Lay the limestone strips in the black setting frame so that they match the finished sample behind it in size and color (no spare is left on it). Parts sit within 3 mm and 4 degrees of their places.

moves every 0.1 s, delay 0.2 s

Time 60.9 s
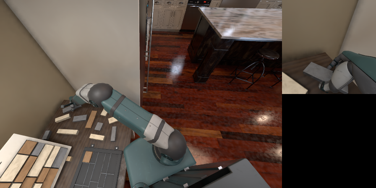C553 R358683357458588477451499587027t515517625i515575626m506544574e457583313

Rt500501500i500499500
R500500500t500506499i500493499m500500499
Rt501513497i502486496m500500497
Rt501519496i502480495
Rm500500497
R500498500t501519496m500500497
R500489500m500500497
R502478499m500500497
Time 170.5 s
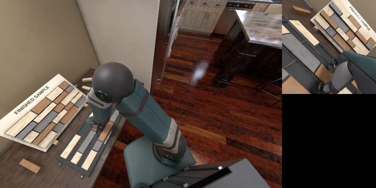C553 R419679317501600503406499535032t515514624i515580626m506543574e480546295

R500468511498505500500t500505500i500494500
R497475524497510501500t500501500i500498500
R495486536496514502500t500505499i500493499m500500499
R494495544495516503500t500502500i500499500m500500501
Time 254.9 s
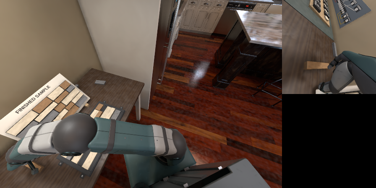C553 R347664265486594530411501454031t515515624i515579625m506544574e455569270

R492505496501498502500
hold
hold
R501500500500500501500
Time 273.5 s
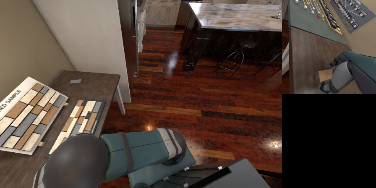C553 R396680226495599510411500454030t515516625i515579626m506543574e469555254

R499500503490516496500
R500500502489516497500
R500500502489516498500
R500500503489515499500
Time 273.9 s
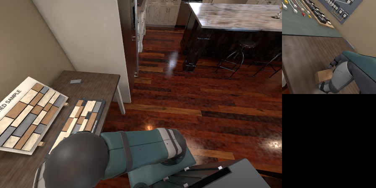C553 R395680226502600495403500475030t515516625i515579626m506543574e469555255

R500500503489515499500
R501500503490513499500
R501500502493509500500
R500500500500500500500
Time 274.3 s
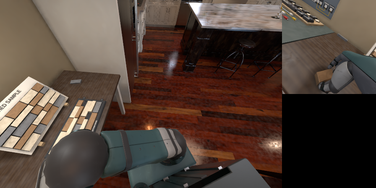C553 R395680226501598478400500498030t515516625i515579626m506543574e469555256

R499500499507491500500
R500499497511486501500
R501499497511484501500
R500499498511484502500
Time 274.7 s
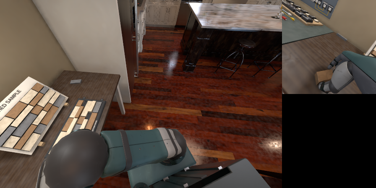C553 R395680227501598481400500494030t515516625i515579626m506543574e469555256

R500500498511484502500t500505500i500495500
R501500498511484503500t500503500i500498500m500500499
R501500498510484504500t500504500i500496500m499500500
R501499498510484504500
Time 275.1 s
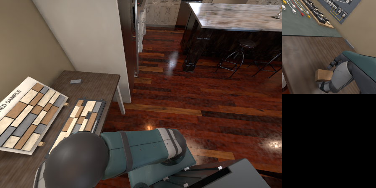C553 R396680226501600498404501471027t515518625i515576626m506543574e469555255

R501500498510484505500t500500499i500499500m500500501
R501500498510484506500t500501500i500498500m501500500
R502500498509485506500
R503500498509485506500
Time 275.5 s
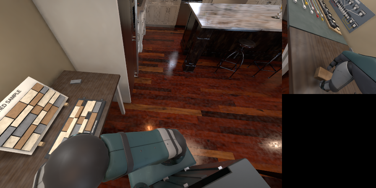C553 R395680226493599512414500450024t515520624i515574626m506543574e469555254

R502500498509485507500
R502501499508487507500
R502501499507489506500
R502500500504494504500m499500500
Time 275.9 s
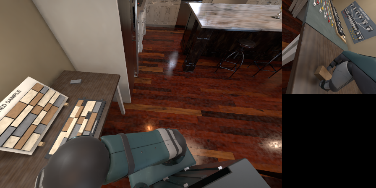C553 R396680226480595522427500432022t515521625i515573626m507543574e470555253

hold
R500500500
hold
R500500500
R500499500500500500500
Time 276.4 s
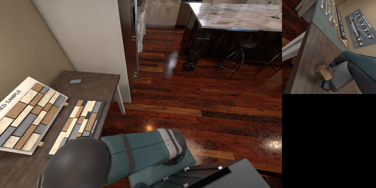C553 R396680226473593525432500427022t515521625i515573626m506543574e470555253

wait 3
Rt500506500i500494500
hold
Rt500505500i500494500
Rt500505500i500494500
Rt500500499i500494500
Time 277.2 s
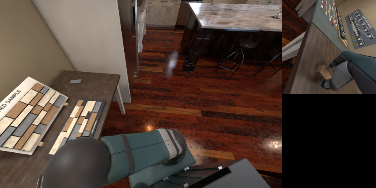C553 R396680226473593525432500427016t515525625i515569626m506543574e470555253

Rt500504499i500495499
R500500501t501512497i502489496m500500498
Rt502520495i503483494m500500497
Rt502520494m500500497
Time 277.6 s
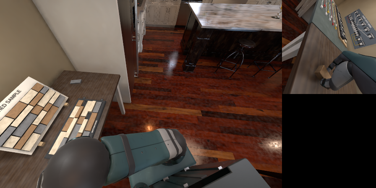C553 R396680226473593525432500427014t515525624i515565626m506543574e470555253

Ri502483494m500500497
R500494500m500500497
R500484500i502482494m500500497
R501472505500501500500t501518495m500500497
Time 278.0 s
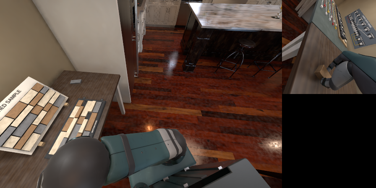C553 R396680226473593525432500427011t516528624i516565625m506543570e470555253

R501464514500503500500
R500467528499506499500m500500497
R500478544499510499500
R500490554499513499500m500500497
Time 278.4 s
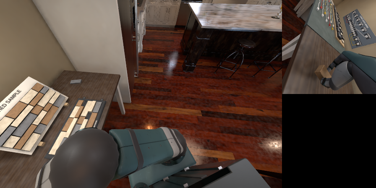C553 R396670228474593525431500428011t516528624i515565625m506543567e476548256

R500497557499514499500
R500499558499514499500m500501499
R500500558499514499500
R500499559499514499500
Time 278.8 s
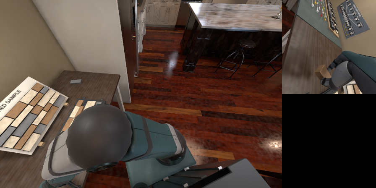C553 R396664248480594527419500441011t515528624i515565625m506544563e481543265

R500499560499514499500
R501499560499514499500
R501499560499514499500
R501499560499514500500
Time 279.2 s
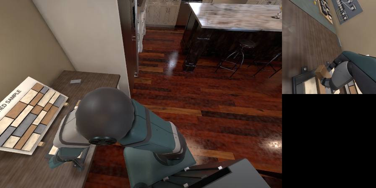C553 R397664271487595529409500458012t515528624i515565625m506544563e481542273

R501500561499514500500
R501500561499514500500
R501499560499514499500
R501499560499514500500
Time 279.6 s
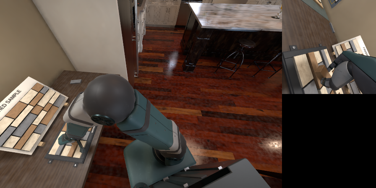C553 R397664295493596529403500478012t515528624i515565625m506544563e481542282

R501499560499514500500
R502500559499513500500
R502500556499512500500
R502504545500509500500
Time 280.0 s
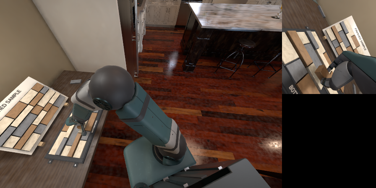C553 R398663319500596527400500498012t515528624i515565625m506544563e480544291

R501510528500505500500
R501511513
R501506505
hold
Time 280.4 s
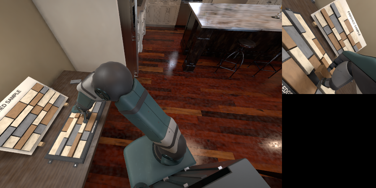C553 R398666336503597526401501511012t515528624i515565625m506544563e478548298

hold
hold
R499506500501499501500
R499512500502498501500
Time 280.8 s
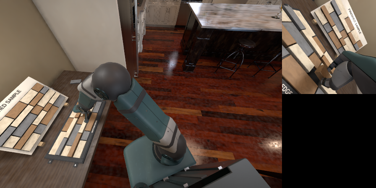C553 R398667337504596526401501511012t515528624i515565625m506544563e478549299

R500516501
R500516501
R500512500
R500508500
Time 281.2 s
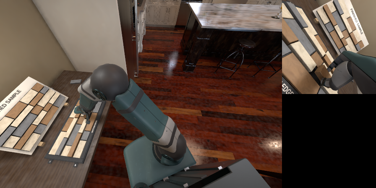C553 R398671338502596528400500510012t515528624i515565625m506544563e475551300

R500505500
R500505500t500514496i502486496m500501500
R500504500t500505499i501495499m500501500
Rt500499500i500501500m500499500
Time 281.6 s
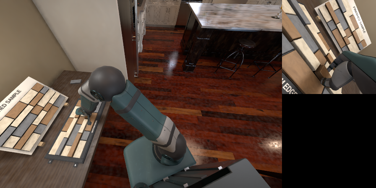C553 R398675338502596528400500510012t516528624i515565625m506544563e473553301

Rt500497500i500503500m500499500
Rt500495500i500505500
Rt499494500i500507500m500501504
Rt499494500i500504500m500500506
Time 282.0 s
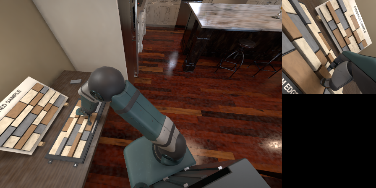C553 R398676338502596528400500510015t516526624i515567626m506544563e473554301

Rm500500507
Rt500497500m500500506
R500500499t500498500m500500502
Rm500500502
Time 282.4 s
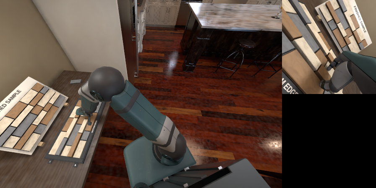C553 R398676338502596528400500510023t515520624i515572625m506544569e473554301

Rt500501500m500500502
Rt500502500
Rt500503500m500500502
hold
R500501500
hold
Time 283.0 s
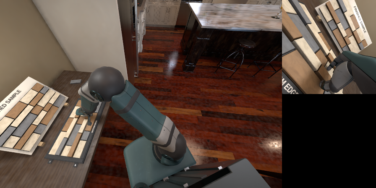C553 R398676338502596528400500510022t515521624i515573625m506544574e473554301

hold
R500491500
R501481500t500504500i500494500
R504473503498503500500
R508471508496507500500t500504500i500494500
R513480514494511501500t500504500i500494500
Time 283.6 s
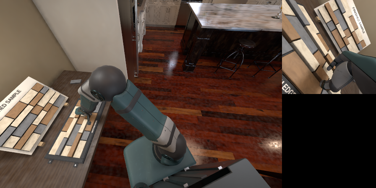C553 R398673338502596528400500510020t515522624i515571626m506544574e475552300

R517491518492515502500i500494500
R519498520491517502500t500504500i500494500
R519499521491517503500t500504500i501494500
R520499521492517503500t500504500i501494500
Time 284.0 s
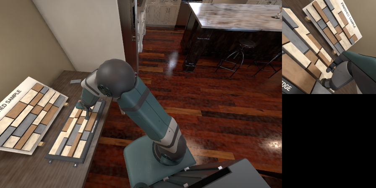C553 R403665342504598519403499524011t515527624i515563626m506544574e481547300

R521500521492517503500t500504500i501494500
R521500521493517504500t500504500i501494500
R521500521493517505500t500504500i501494499
R521500521493517505500t500504500i500496499
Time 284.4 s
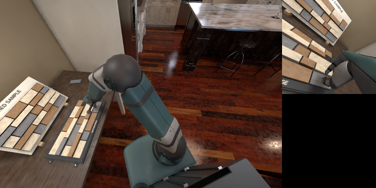C553 R411665350503600506412500548003t515532624i516556626m506544574e485546304

R521500521494517505500t500504500
R521500520494517506500t500505500
R521500520494517506500t500505500
R522500520495517506500t500505500
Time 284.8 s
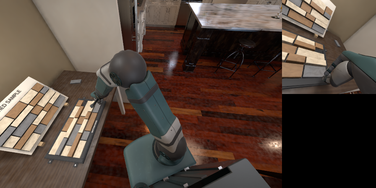C553 R419665358496600496427500569000t515536624i517551625m506544574e488545307

R522500520495517507500t500502499i500498499
R522500519496517508500t500504498i501495498m500500498
R522501518496517508500t500504498m500500497
R522501518496517508500i501495499m500500497
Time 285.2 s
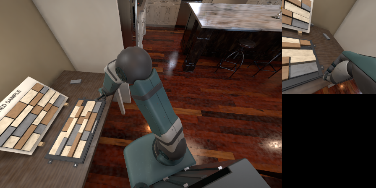C553 R427664365485598491447500585000t515540625i517552626m506544574e492544309

R521501518497516508500m500500497
R519500516498515508500m500500497
R516500513498512507500
R510500508499507504500
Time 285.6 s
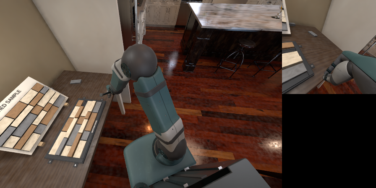C553 R435665372471595490469500595000t515540624i517551626m506544571e496544312

Ri500497499
hold
hold
Ri501497499 B502500502
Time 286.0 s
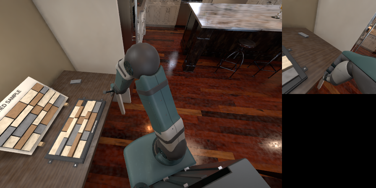C553 R438665376463593493480500598000t515539624i517550625m506544569e497544313

Rt501504499 B508500506
B517500511
Rt500504499i500499500 B526500513
Rt500504499 B535500514
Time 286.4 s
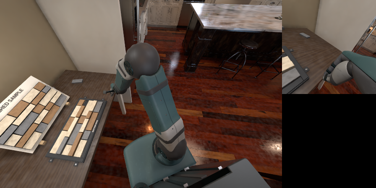C553 R438664376463593493480500598000t515539624i517549625m506544569e498544314

Rt500505498i500498499m500500501 B543500519
B550500525
R499501500i501497499m500500499 B556500531
Rm500500499 B562501536
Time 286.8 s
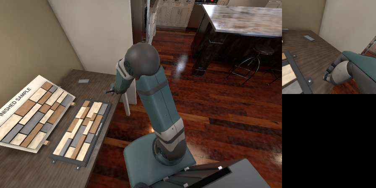C553 R439665376463593493480500598000t515540624i517551625m506544569e498544312

B566501540
Ri500497499 B569501543
B570502545
B572502548
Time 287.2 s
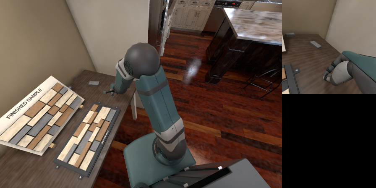C553 R438665376463593493480500598000t515540624i518551626m506544568e499544311

R499500500 B572502547
B570502547
B567502547
Rt500503499 B564502544
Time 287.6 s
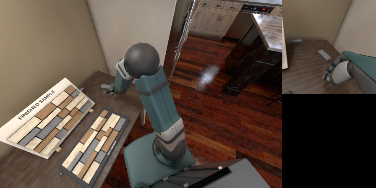C553 R438665376463593492480500598000t515540624i517551625m506544568e499544310

B559502540
B552501536
B545501531
B538501526
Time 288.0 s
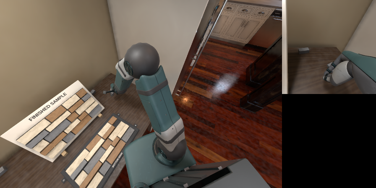C553 R438665376463593492480500598000t515540624i517551625m506544568e499544311

B530500521
R501500500 B521500513
B512500509
hold
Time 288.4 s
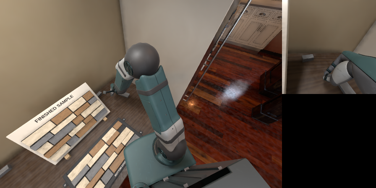C553 R439665376463593492480500598000t515540624i517551625m506544568e498544312

hold
Ri501498499
hold
hold
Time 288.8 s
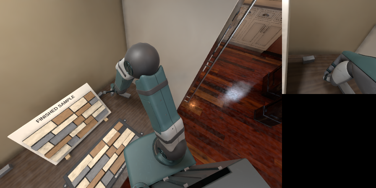C553 R439665376463593493480500598000t515540624i517551625m506544568e497544314

hold
R494500507
R487500516i500497499
R480500526
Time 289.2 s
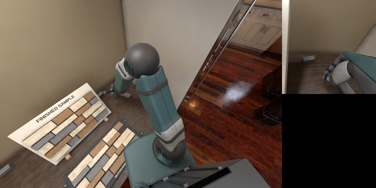C553 R438665376463593493480500598000t515540624i518552625m506544568e497544314

R476499531
R479499528
R486499520500501501500
R493499510
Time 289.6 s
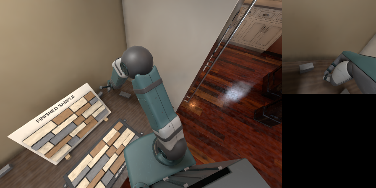C553 R430665387464593492480500598000t515540624i518552625m506544568e493549318

R498499504
hold
hold
hold
hold
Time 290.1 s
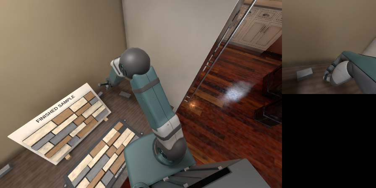C553 R427664391463592493481500598000t515540624i518552625m506544568e491551321

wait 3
R495502501497502500500
R489504502492505501500
R483506503488509502500
R479506503486511503500
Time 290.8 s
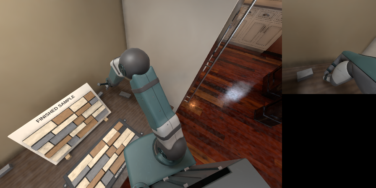C553 R425665391462592490482503598000t515540624i518552625m506544568e491552321

R477507502486512502500
R477508502486513501500
R477508502486514501500
R477508502486514500500
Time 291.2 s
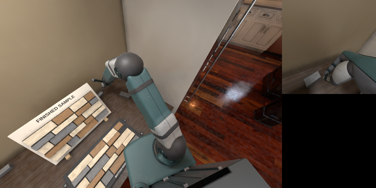C553 R416668392457588479498522597000t515540624i518552625m506544568e486557324

R476508502486514499500
R477508502487514499500
R481511501490512499500
R486514501493508499500
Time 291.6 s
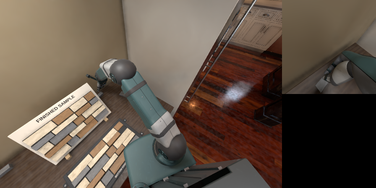C553 R406671392452583470518542589000t515540624i518552625m506544568e480565327

R492518501497505500500
R497519500499502500500
R501517499
R504513498
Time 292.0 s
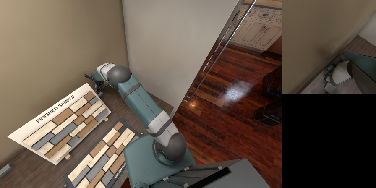C553 R401678392450580469528549582000t515540624i518552625m506544568e475574329

R509507495
R515502492500501500500
R520499489500502500500
R524500488
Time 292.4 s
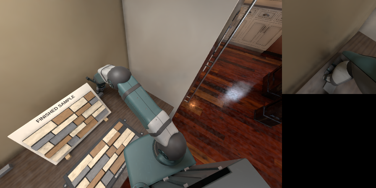C553 R404682391450581469528549582000t515540624i518552625m506544568e474576330

R525500487500501500500
R525500486500502500500t501510497i501490497
R525500486t502516494i503484493m500500498
R525500487500502500500t502518493i503482492m500500497
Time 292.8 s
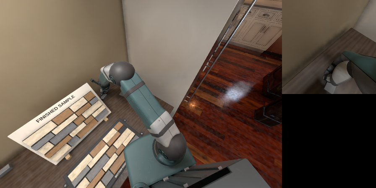C553 R413682386449580470529549582000t515540624i518551625m506544568e478568328

R525500487t502515495i503485494m500500497
R525500486500502499500t502517494i503484493m500500497
R525500486t503518493i504482492m500501498
R525500487500502500500t502513496i502487495m500501498
